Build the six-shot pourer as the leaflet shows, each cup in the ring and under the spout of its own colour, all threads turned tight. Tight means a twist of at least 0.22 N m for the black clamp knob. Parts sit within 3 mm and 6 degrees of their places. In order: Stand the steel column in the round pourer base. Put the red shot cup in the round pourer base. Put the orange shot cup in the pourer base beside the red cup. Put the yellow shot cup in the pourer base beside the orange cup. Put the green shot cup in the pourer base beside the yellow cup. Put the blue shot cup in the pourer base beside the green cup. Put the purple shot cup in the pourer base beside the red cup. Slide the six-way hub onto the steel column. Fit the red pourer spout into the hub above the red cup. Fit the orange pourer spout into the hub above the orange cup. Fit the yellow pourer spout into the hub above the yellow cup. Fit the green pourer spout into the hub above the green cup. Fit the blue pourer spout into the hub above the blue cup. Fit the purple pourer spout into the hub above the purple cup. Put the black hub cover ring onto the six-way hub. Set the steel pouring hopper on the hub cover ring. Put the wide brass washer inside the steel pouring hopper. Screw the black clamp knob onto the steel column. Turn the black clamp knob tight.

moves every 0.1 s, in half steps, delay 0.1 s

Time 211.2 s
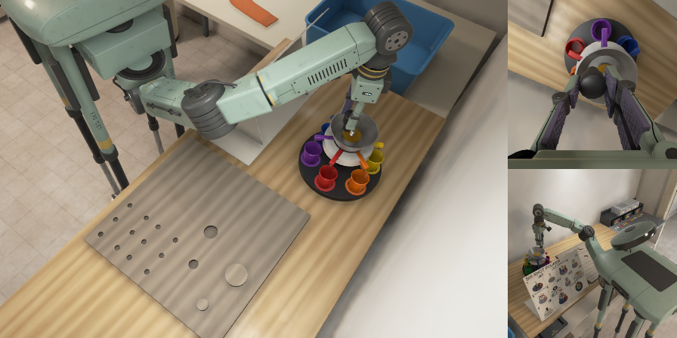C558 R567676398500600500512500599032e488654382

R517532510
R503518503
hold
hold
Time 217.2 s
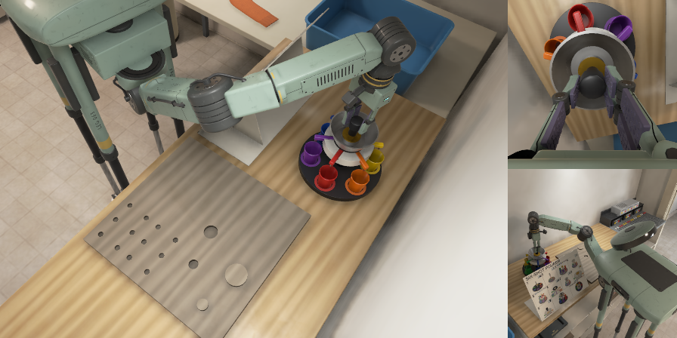C558 R570686401500600501441499581032e486652382

R500500500
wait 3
R500500500500500500512
hold
hold
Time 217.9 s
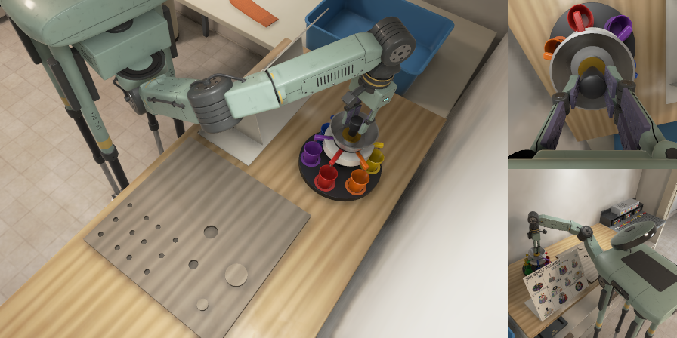C558 R570686401500600501441499581038e486652382

R500500500
R500500500500498500500
R500500500500482500500
R499500498500458500500
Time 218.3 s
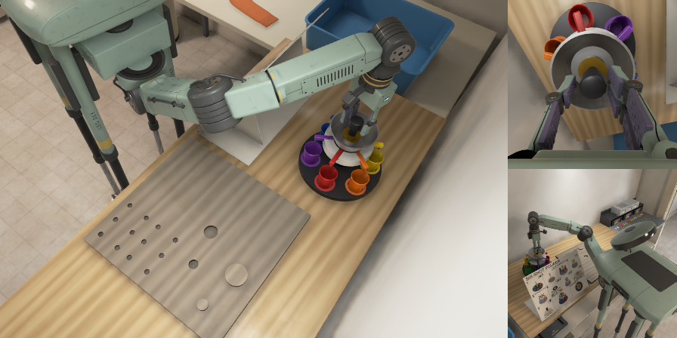C558 R570686401500600501434499575045e486652382

R499500498500430500500
R499500498500404500500
R501500502500390500500
R501500502500390500500
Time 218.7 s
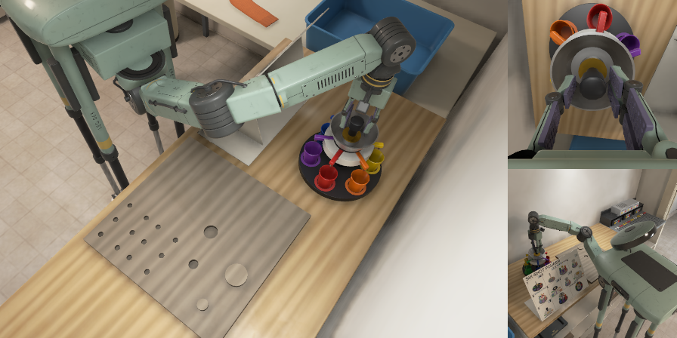C558 R570686401500600500401500516045e488655380

R500500500500390500500
R500500500500390500500
R500502500500386500500
R498500501500388500500
